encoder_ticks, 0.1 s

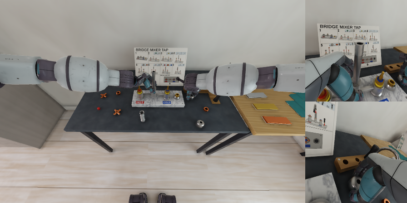R joints 115 46 -119 104 46 -80 123, 738 -292 806, 1 -1 -100, 63 -77 2, 41, tips 22 27 153, 34 88 155, 9 88 154. L joints 116 44 -115 112 32 -33 116, 724 4 905, 0 -57 -82, -100 0 -1, 48, tips 21 -23 153, 34 -92 155, 9 -92 154. Torso joints 456. Base. Head 1 52. Camera 204 1 1407, 62 1 -78, 2 -100 0
3356,2569,698,3233,2573,1138,3450,41,22,27,153,34,88,155,9,88,154,3371,2545,744,3324,2408,1671,3366,48,21,-23,153,34,-92,155,9,-92,154,456,0,0,2048,2059,2635

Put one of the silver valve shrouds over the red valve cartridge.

3356,2569,698,3233,2573,1138,3450,24,23,42,151,32,80,154,9,80,152,3371,2545,744,3324,2409,1671,3366,49,22,-23,153,34,-93,155,9,-93,154,456,0,0,2048,2059,2635
